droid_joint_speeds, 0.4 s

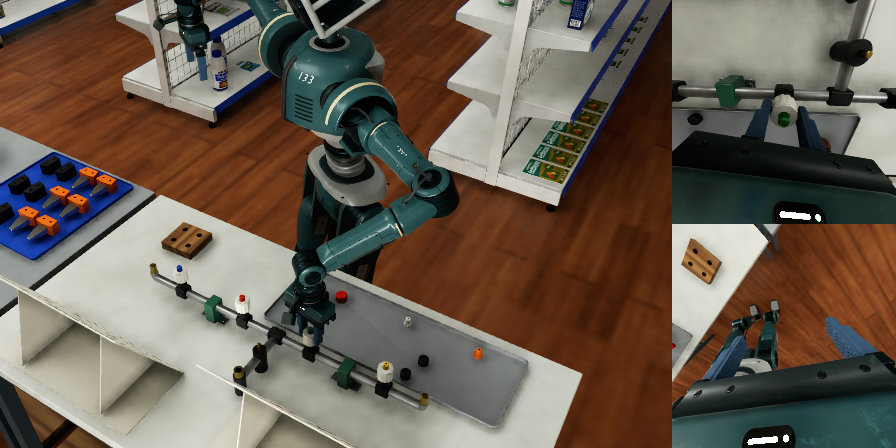R joints -11 113 37 128 -57 94 -131, 300 -296 1226, 0 0 -100, 0 -100 0, 110. L joints 58 95 -82 104 -94 66 -148, 319 512 948, 0 0 -100, 38 -93 0, 35. Torso joints 500. Base. Camera 721 1441 2127, -34 -68 -65, -90 44 1

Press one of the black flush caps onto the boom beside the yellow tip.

[0.00, 0.00, 0.00, 0.00, 0.00, 0.00, 0.00, 0.00, 0.01, 0.01, 0.01, 0.00, 0.01, 0.03, -0.01, 0.57, 0.000, 0.000, 0.000, 0.000]
